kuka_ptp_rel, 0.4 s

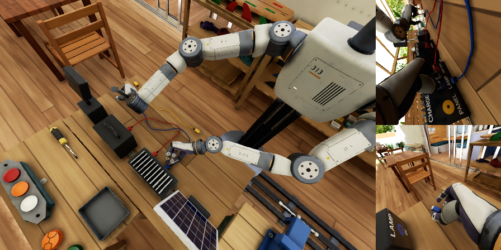R joints 64 50 -90 46 34 -85 172, 562 -697 56, 36 -61 -70, -82 -57 7, 18, tips 15 24 124, 15 70 125, 7 43 74, -10 40 66, -21 39 60. L joints 57 -12 -88 56 0 -30 -3, 630 -256 54, 86 0 -52, 1 100 0, 0, tips 15 -41 124, 18 -50 125, 7 -45 63, -10 -43 56, -22 -41 51. Torso joints 764. Base. Camera 775 -95 791, -41 -27 -87, -68 73 9

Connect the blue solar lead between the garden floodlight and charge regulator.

R: PTP_REL {A1 0.27, A2 0.54, A3 0.17, A4 0.92, A5 -0.12, A6 -0.52, A7 -0.09}
R: GRIP(18.2)
L: PTP_REL {A1 0.36, A2 0.22, A3 0.01, A4 0.76, A5 0.53, A6 -0.55, A7 -0.27}
L: SET_thumb({thumb_x -0.3, thumb_y 3.6, thumb_z 1.1})
L: SET_index({index_x -1.0, index_y -3.2, index_z 1.7})
L: SET_middle({middle_x 0.0, middle_y -0.2, middle_z -1.1})
L: SET_ring({ring_x 0.0, ring_y -1.0, ring_z -0.6})
L: SET_little({little_x -0.5, little_y -1.3, little_z -0.8})
SET_torso({t1 -3.1})
